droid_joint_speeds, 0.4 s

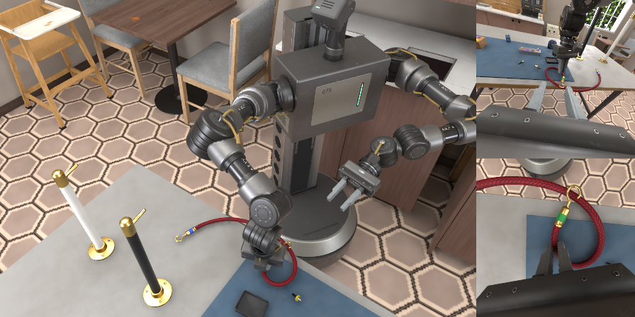R joints -56 135 40 85 -70 33 162, 523 -454 23, -12 9 -99, 61 79 0, 11. L joints 90 7 -90 111 -21 -32 -79, 476 -211 135, 33 -89 -31, -94 -34 0, 36. Torso joints 544. Camera 980 -665 969, -66 22 -72, 35 94 -4

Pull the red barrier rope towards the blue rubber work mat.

[0.00, -0.01, 0.06, 0.11, 0.01, -0.05, 0.18, 0.70, 0.00, 0.00, 0.00, 0.00, 0.00, 0.00, 0.00, 0.67, 0.000]
